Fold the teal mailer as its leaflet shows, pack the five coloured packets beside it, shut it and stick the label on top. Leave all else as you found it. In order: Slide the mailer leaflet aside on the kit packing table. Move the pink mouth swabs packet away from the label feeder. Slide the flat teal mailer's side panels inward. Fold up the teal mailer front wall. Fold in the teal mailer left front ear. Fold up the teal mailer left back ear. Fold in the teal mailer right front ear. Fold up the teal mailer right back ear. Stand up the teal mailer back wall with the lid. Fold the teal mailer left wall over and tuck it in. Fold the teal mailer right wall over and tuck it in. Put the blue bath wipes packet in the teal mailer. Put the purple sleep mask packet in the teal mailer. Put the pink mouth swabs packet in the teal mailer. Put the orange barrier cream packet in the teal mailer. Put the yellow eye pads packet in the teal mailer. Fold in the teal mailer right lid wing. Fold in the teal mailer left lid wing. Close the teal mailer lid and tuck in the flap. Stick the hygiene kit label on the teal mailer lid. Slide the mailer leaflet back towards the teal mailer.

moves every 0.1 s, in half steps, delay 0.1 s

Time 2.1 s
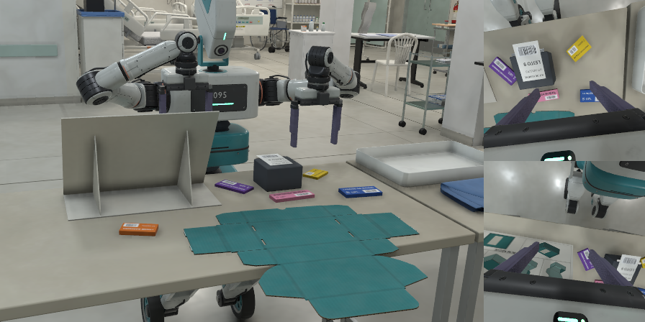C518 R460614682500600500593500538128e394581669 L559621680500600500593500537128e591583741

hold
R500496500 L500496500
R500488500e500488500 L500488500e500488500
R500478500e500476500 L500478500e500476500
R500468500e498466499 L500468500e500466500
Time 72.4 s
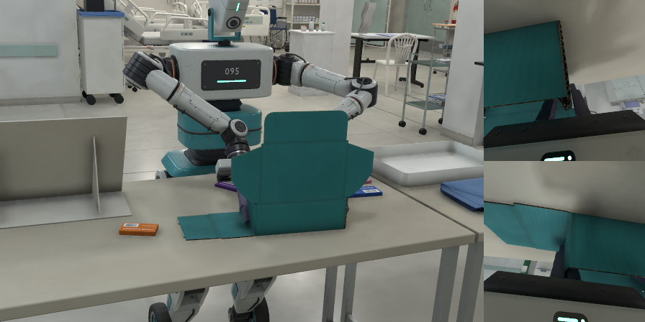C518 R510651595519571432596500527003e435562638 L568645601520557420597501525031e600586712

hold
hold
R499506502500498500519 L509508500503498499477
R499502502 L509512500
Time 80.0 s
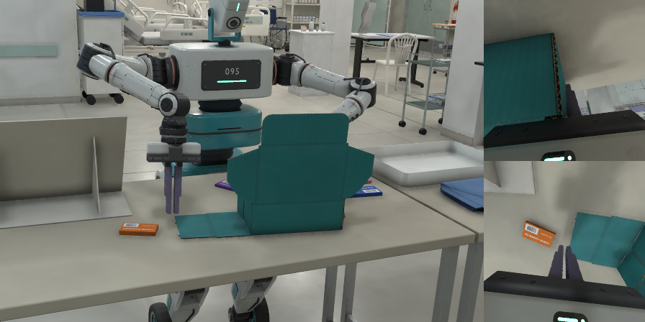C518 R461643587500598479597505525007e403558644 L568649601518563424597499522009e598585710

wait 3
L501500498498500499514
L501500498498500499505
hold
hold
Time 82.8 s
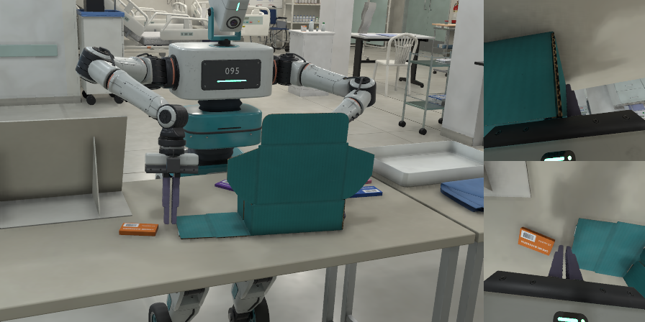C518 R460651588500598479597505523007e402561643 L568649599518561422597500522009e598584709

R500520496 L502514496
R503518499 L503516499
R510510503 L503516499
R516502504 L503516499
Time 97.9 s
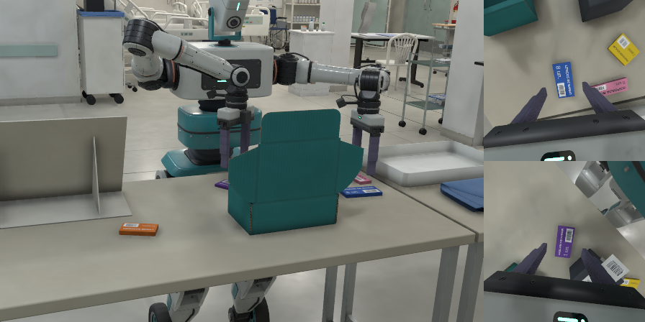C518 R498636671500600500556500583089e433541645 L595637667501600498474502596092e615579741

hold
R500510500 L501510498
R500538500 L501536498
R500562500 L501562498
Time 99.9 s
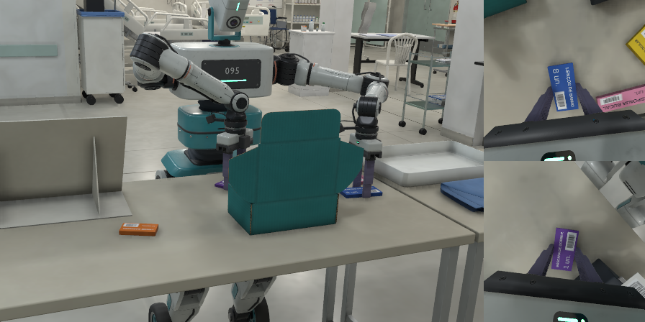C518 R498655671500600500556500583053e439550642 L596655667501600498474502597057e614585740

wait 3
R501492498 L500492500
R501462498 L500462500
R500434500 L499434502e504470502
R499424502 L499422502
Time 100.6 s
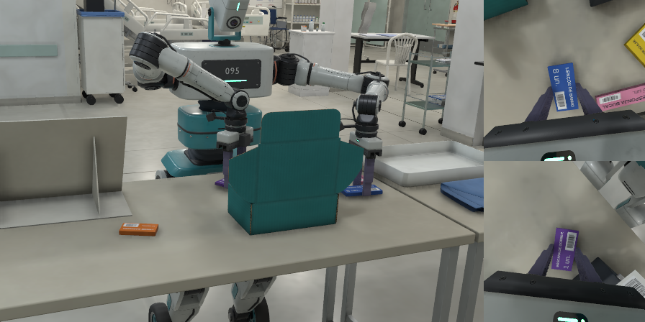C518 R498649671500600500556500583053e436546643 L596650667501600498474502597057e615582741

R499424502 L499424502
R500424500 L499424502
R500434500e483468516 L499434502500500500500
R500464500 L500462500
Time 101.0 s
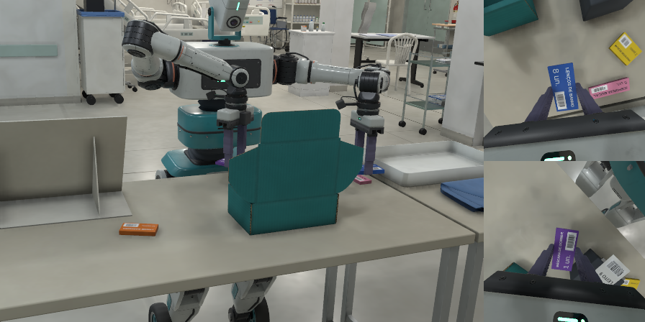C518 R498632671500600500556500583053e431539646 L595633667501600498474503597057e615577740

L500490500
hold
hold
R500500500
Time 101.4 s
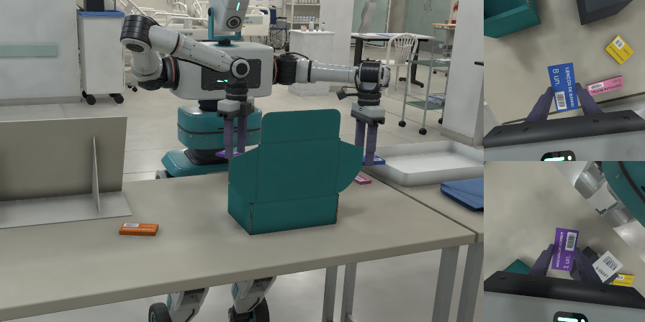C518 R498630671500600500556500583053e431538646 L595630667501600498474502597057e615576740

hold
L500498500
L499498502
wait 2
R516492456500514500500
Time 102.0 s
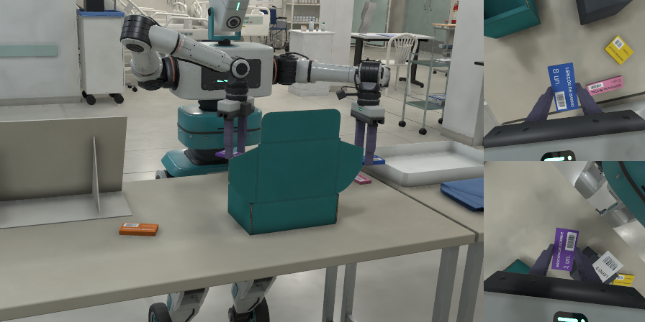C518 R498630671500600500556500583053e431538646 L595630668501600498474502597057e615576740

R531484413500528500500
R539490390500534500500e510514494
R540498383500536500500e523514494
R542500380498538499500
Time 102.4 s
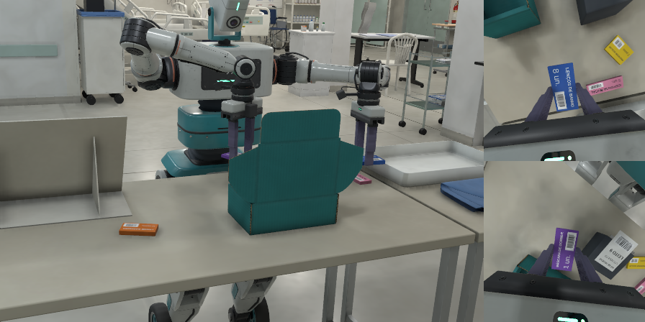C518 R505628652500600501571499570053e434542645 L595630668501600498474502597057e615576740

R543500378497538501500
R543500378497536501500
R544502379496534498500
R541510389496526498500
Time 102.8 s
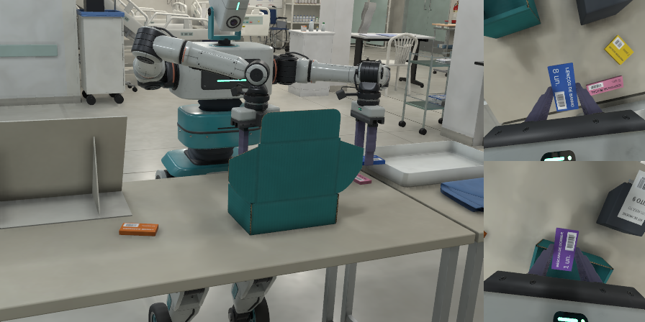C518 R514628626499600502588500548053e444549643 L595630668501600498474502597057e615576740

R538520405496516500500
R526546437496508500500e554542505
R513572471e530540499
R505590491e510544494
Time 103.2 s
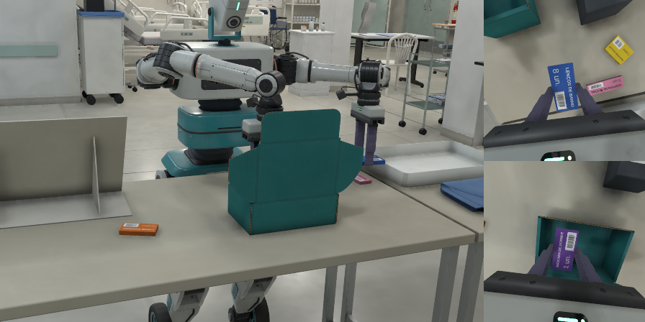C518 R520635609499600501593500538053e456559644 L595630668501600498474502597057e615576740

R501592498e505544494
R500572500
R500548500500500500515
R502524501
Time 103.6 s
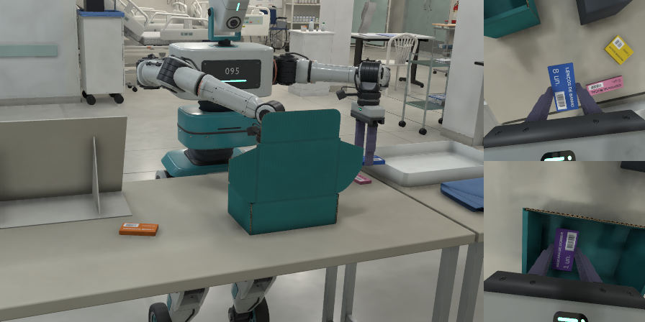C518 R521652608499600500593500538053e457567643 L595630668501600498474502597057e615576740

hold
hold
hold
hold
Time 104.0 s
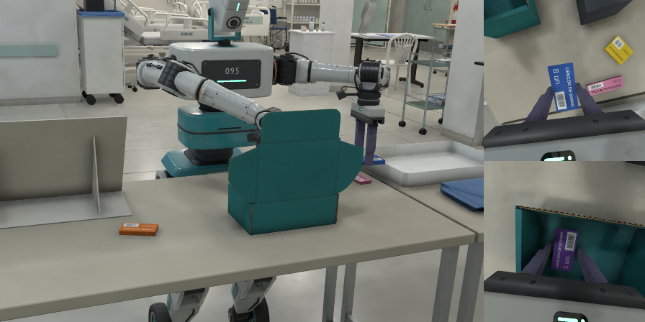C518 R521654608499600500593500538068e457568643 L595630668501600498474502597057e615576740

hold
hold
hold
hold
R498498499
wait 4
R500498500
R500488500
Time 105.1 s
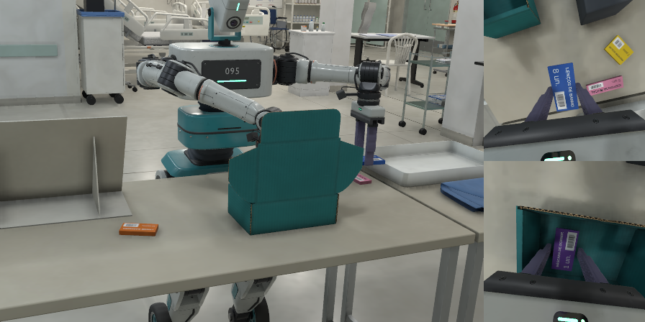C518 R521654608499600500593500538068e457567643 L595630668501600498474502597057e615576740

R499474502 L494498495500504500500
R497446505 L464490475500526500500
R497424510 L429484450501552498500
R494414512 L408488435501568498500
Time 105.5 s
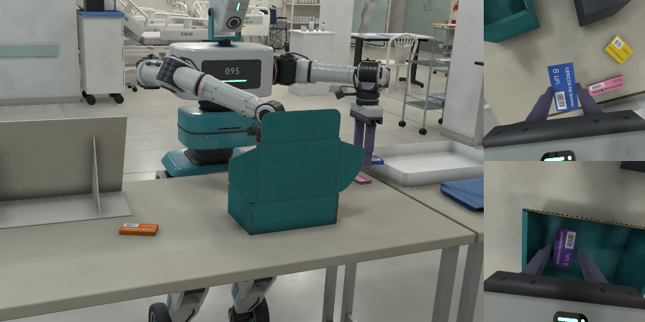C518 R520645609500600500593500538068e455561643 L590629664501600498487502599057e613576732

R490416511500504500520 L400496428501574498500
R470436498498518504500 L399500426499576497500
R441460483496538512500 L397500425498576499500
R410482469494560517500e470468501 L396498426498576499500e431486415
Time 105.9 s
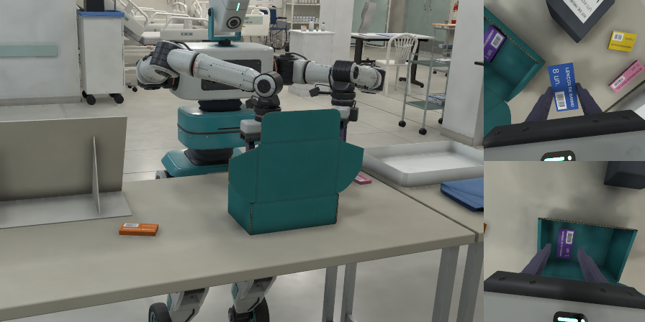C518 R515630610498600498596503528086e449552644 L568628648501600498542501591057e600575711

R389494463492576520500 L398498427499576497500
R384498463489580521500 L401498426499574497500
R389500466489578521500 L409502424498568499500
R392498465487574520500e467502494 L449508420498548499500
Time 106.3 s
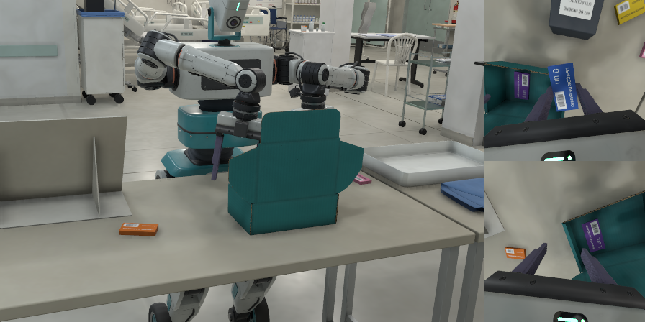C518 R492628602481598497595517473088e442548643 L546628632502600499584499554057e581572695

R392496465483572520500e463508492 L488518422498526499500
R392498465478572520500e460512491 L506544445497510501500
R392498465474570520500 L509574473
R394498466471570521500 L510590489
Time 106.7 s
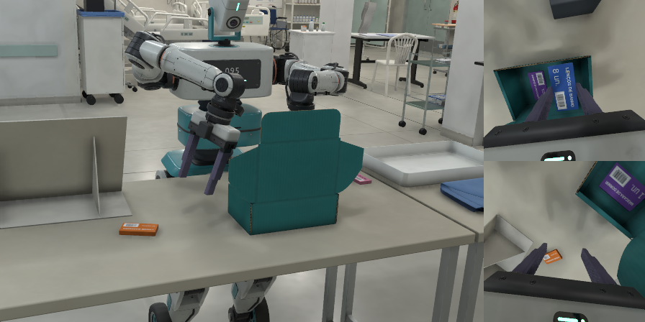C518 R468628594466594498563521425088e433550641 L542635618501600498593500537057e570575689

R394498466469570520500e471512494 L506590496
R392500465469568520500e472520493 L504570497500500500500
R397510468471564521500e483524494 L501548498500500500515
R430530480481544515500e491534491 L500524500500500500514
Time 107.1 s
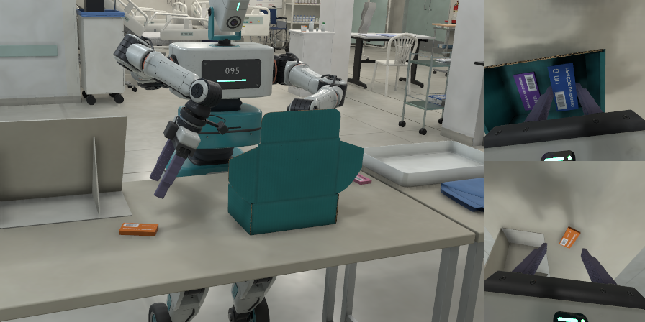C518 R445628586452588500514507401088e428553640 L543652617501600498593500537057e570583689

R466544492489522508500e494536490
R488532496495508504500e498524495
L500496500
L500488500
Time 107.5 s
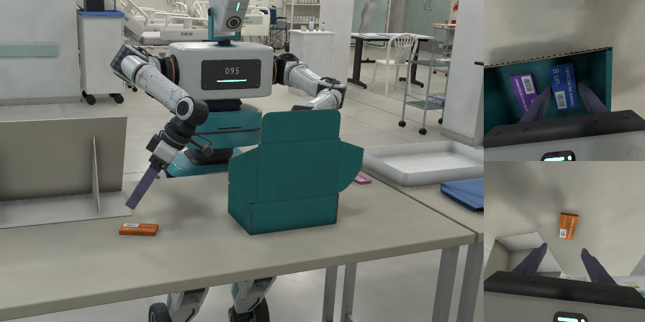C518 R438634584447585502497500400088e427558639 L543654617501600498593500537071e570583689

L499474502
L497446505
L496422512
L494414515
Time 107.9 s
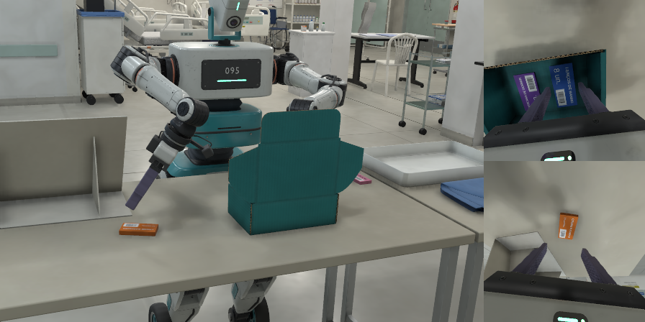C518 R438634584447584502497500400088e427558639 L543645618501600498593500537071e572578689

L497418519500500500512
L513436536
L535460559
L555484582
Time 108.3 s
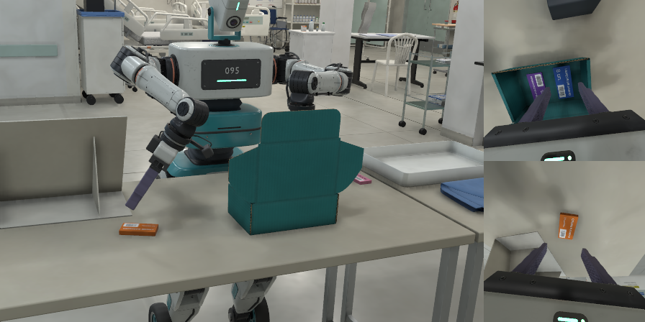C518 R438634584447585502497500400088e427558639 L544629625502600497593500537083e581572694

L566496599502498501500
L569502603
L568504600
L567504602
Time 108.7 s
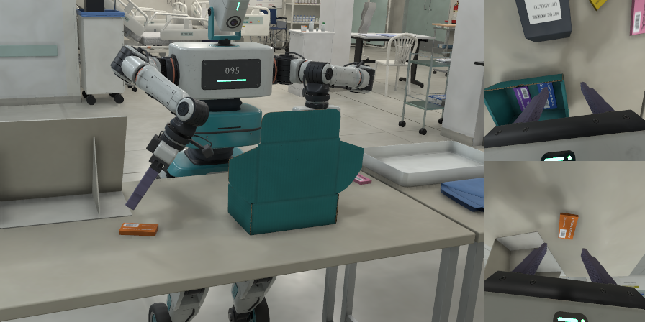C518 R438634584447585502497500400088e427558639 L558628645502600496592500538083e601574712

L567504602
L568504600504498502500
L566504599
L565504601
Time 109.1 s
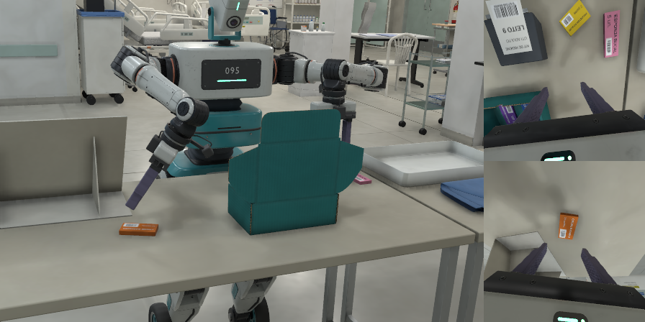C518 R438634584447585502497500400088e427558639 L573628667501600496592501539083e613575734

L565504601
L566504599503498499500
L566504599
L566508599
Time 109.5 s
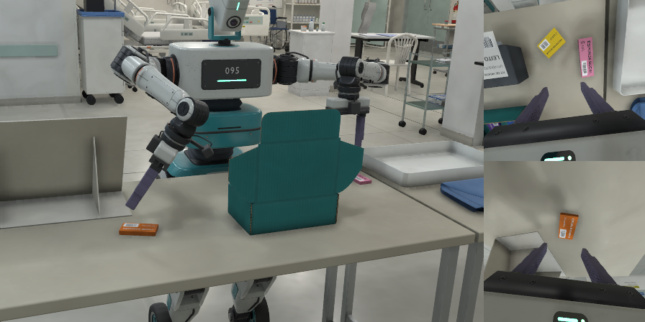C518 R438634584447585502497500400088e427558639 L587629688501600497592500540083e618575761

L562514593
L542532562
L521548529
L509536509
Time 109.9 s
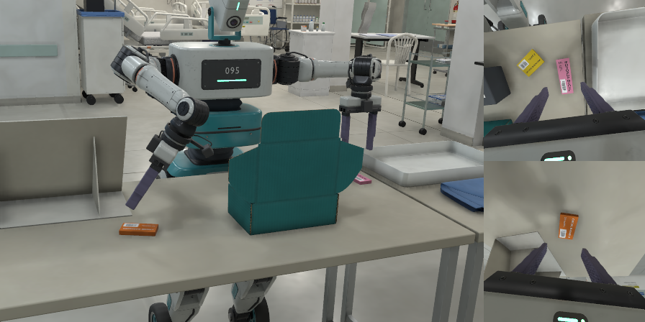C518 R438634585447585502497500400088e427558639 L598634705501600497592500540083e615575779

hold
hold
hold
hold
hold
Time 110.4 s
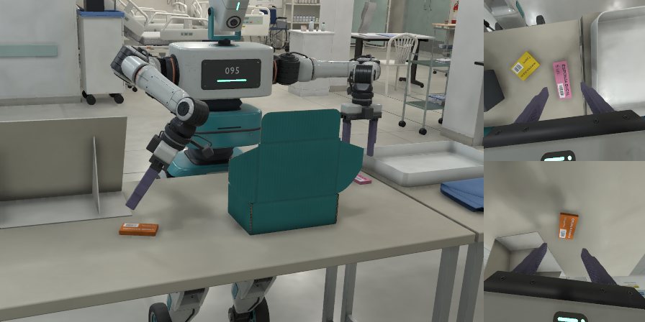C518 R438634584447585502497500400088e427558639 L598637705501600498592500540083e615575780

R500532500 L496530498502500501500
R501564498 L494560499
R501574498500502500500e503546495 L494568499504498502500
R503564499e503548495 L494560499
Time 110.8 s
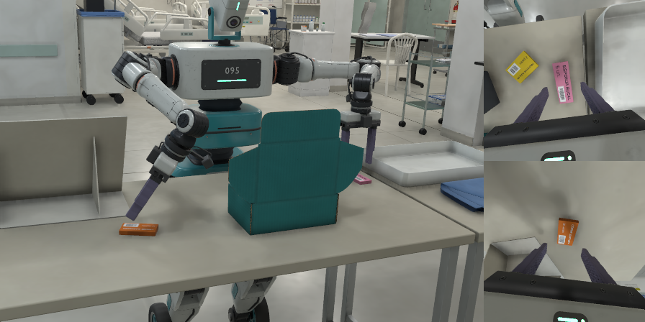C518 R438645584447584502497500400088e428565638 L597647705500600500591500540083e616577778

R500550500 L496548498502500501500
R500536500 L498534499
R500518500 L500518500
hold
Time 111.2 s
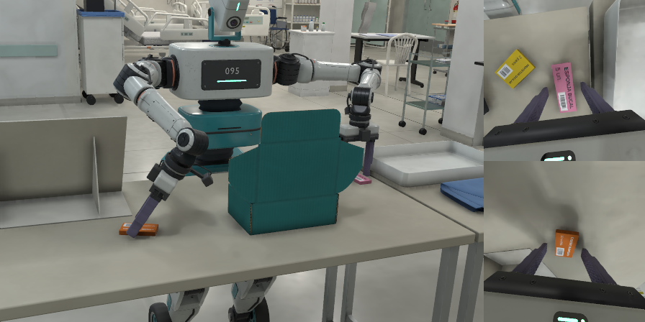C518 R438653584447584502496500400088e429570637 L597655705500600501591500540083e616579777

hold
R500500500500500500460 L500500500500500500460
R501500498500500500460 L500500500500500500460
R500500500500500500460 L500500500500500500460
R500500500500500500463 L500500500500500500463
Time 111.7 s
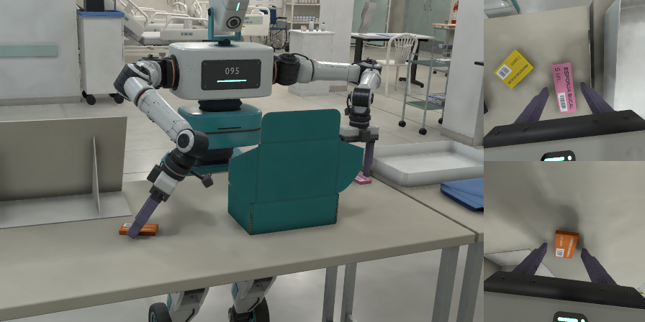C518 R438653584447585502496500400067e429570637 L597655705500600500591500540063e616579777

R500500500
hold
hold
hold
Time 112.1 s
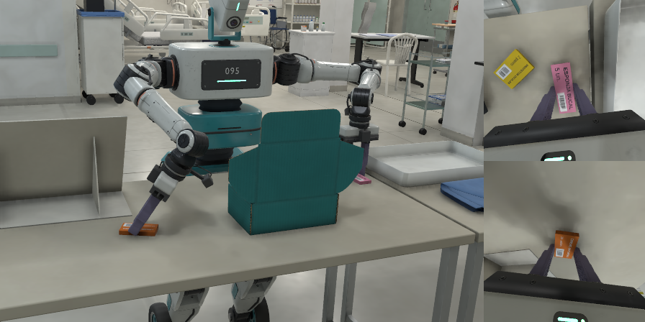C518 R438653584447585502496500400049e429570637 L597655705500600500591500540043e616579777

L500498500500500500504
hold
L500500500
hold
R500494500 L500496500
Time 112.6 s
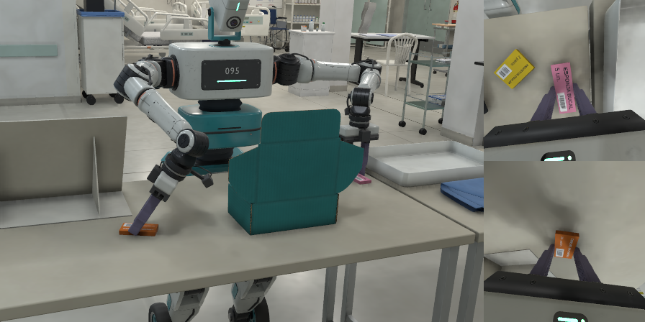C518 R438653584447585502496500400049e429570637 L597655705500600500591500540043e616579777

R500468500 L500468500
R500438500 L500438500
R500424500 L499424502
R500424500 L500424500
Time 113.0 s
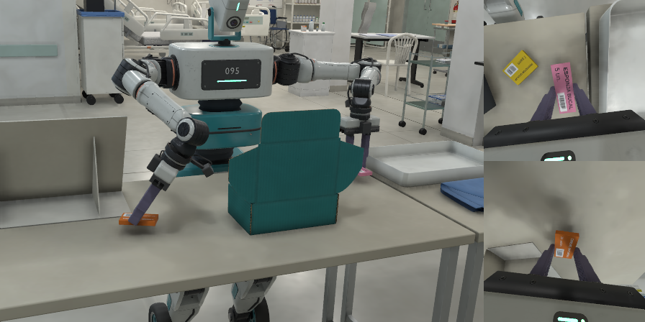C518 R438642584447585502497500400049e427564638 L597644705500600500591500540043e616577778

R498424499 L500426500
R500428500 L500430500
R500456500 L500456500500500500500
R500486500
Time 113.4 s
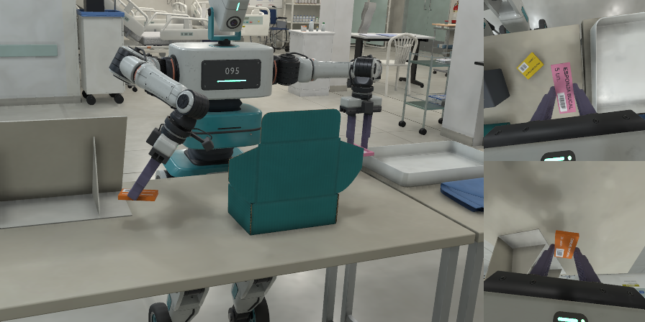C518 R438628584447585502496500400049e426558639 L597630705500600500592500540043e616575777

R500500500
hold
L499498493
Re500500500 L499492459e507496456
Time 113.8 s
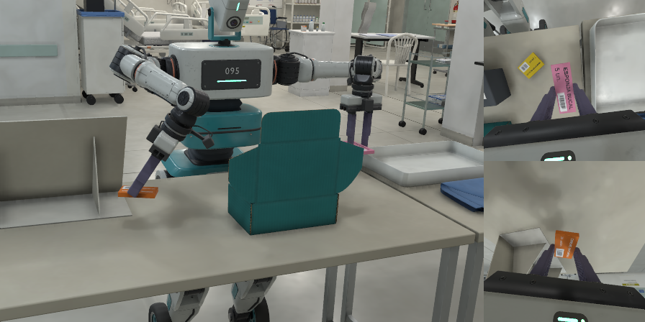C518 R438628584447584502496500400049e426558639 L597630704500600500591500540043e616576776

L498486420e512496416
L496490394e507500389
L495498383500502500500e500502383
L497500379
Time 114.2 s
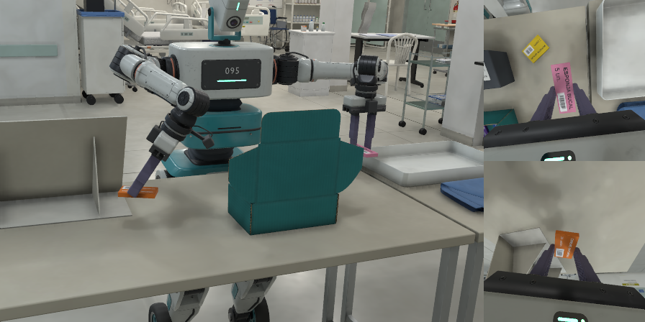C518 R438628584447584502496500400049e426558639 L596628683499600501592500540043e617575753

L496500381
L493500382
L489500386
L468500400496502498500
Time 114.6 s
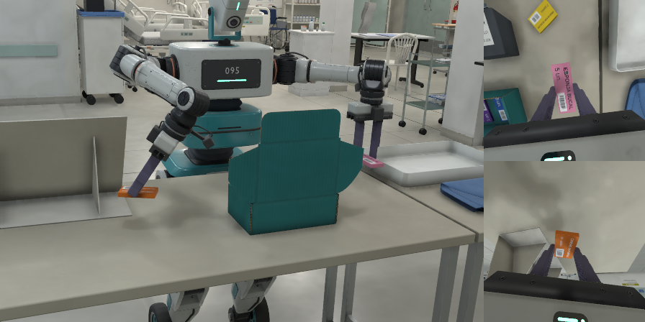C518 R438628584447584502496500400049e426558639 L594628658499600501592500540043e611575729

L446500416
L421500435
L401500447
L391500453
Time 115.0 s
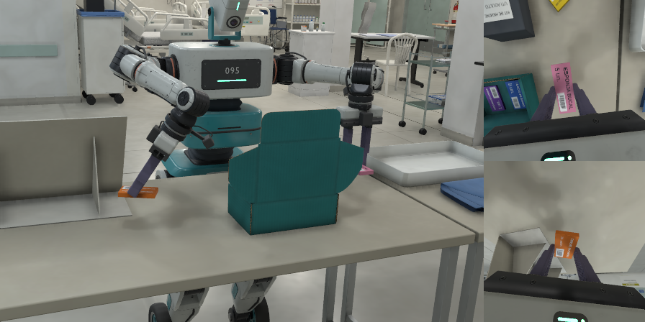C518 R438628584447584502496500400049e426558639 L578628643500600500592500539043e601575713

L390500455
L390500457
L391500458
L397500456500502500500
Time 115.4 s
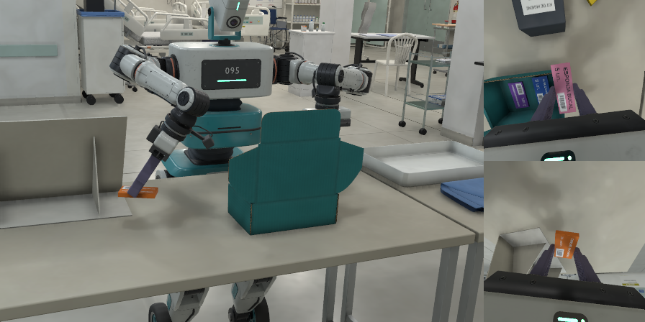C518 R438628584447584502496500400049e426558639 L554628633500600500592500539043e588574699

L408502451
L448508439
L490516432497500501500
L510540446
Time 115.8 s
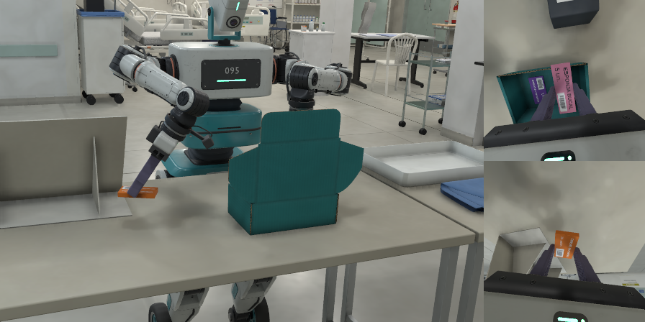C518 R438628584447585502496500400049e426558639 L542630621500600501592500538043e570573689

L511564470
L508580488
L504580497
L501566498
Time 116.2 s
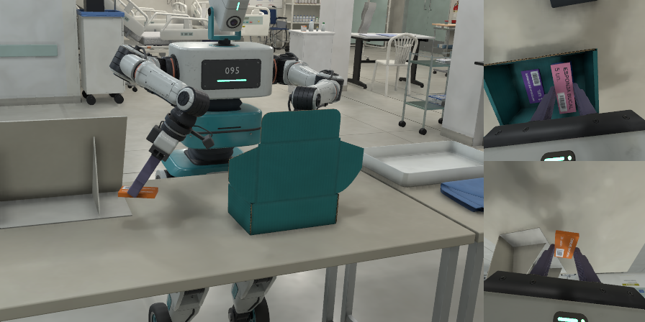C518 R438628584447585502496500400049e426558639 L543645617500600500592500538043e567580688

L500544500500500500516
L500522500
hold
hold
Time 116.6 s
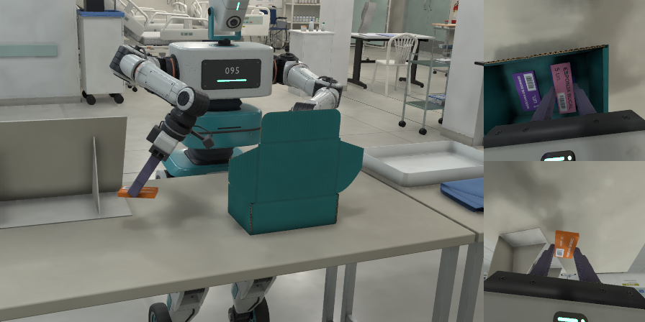C518 R438628584447585502496500400049e426558639 L543651617500600500592500538043e567583688

hold
hold
hold
hold
hold
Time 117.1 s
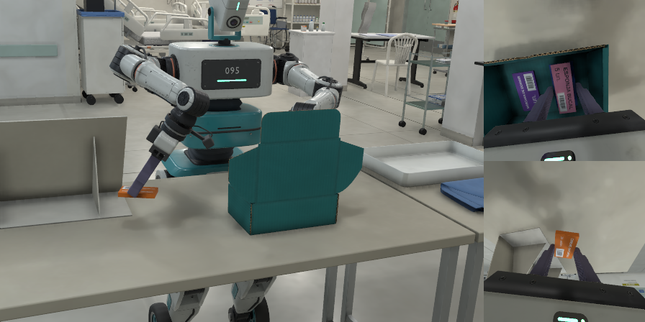C518 R438628584447585502496500400049e426558639 L543651617500600500592500538059e567583688

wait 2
R505498503501496498500 L500498500
R537492512504474493500 L500488500
R572488521506448488500 L499474502
R599490531508430484500 L499452506
R611498537510422480500 L497434510
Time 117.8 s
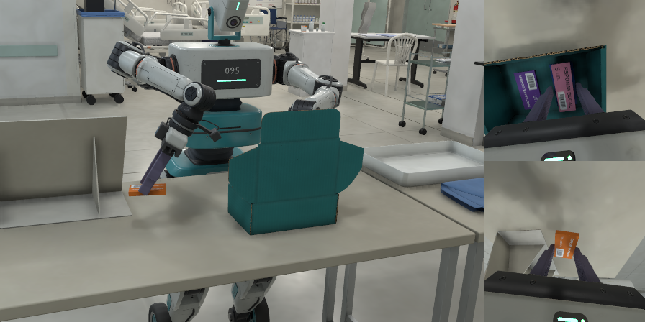C518 R449627587453588491523502403049e423553640 L543647617500600500592500538059e568580688

R617502540511420479500e489480508 L494426512
R615502539510420480500 L498428517500498500530
R615502539505420487500 L523444530502486496500
R613500538497420492500 L550462546504472493500
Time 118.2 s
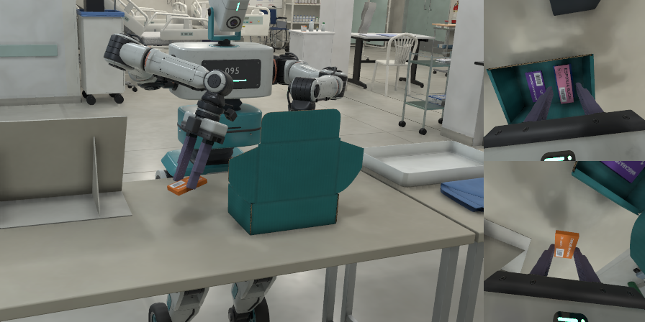C518 R474627596476594475575501434049e422550641 L543632620500600500592500540059e573573690

R614498536490422497500 L577482564504458488500
R614498536484422501500 L595494578505450487500
R613498538479420501500 L598500584506448488500e577486555
R611498537479422501500 L595502582506448488500e567474557
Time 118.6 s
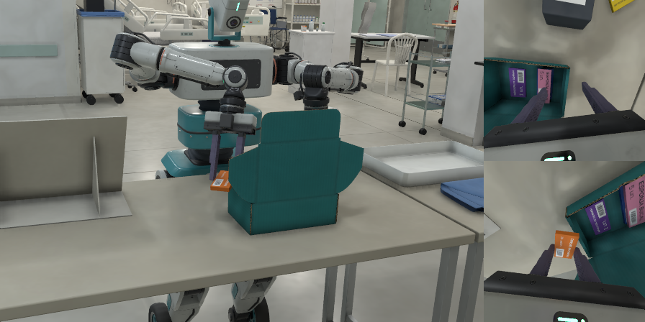C518 R499626604497591458599498488049e428549641 L561628635509600504574491567089e590571701

R604502524482430500500 L593500582507448486500e560468562
R592510509486442502500 L592500583507448486500e555476564
R558534492491468500500 L593500582506448488500e549474566
R524562479498490499500 L591500581506448488500e543478565
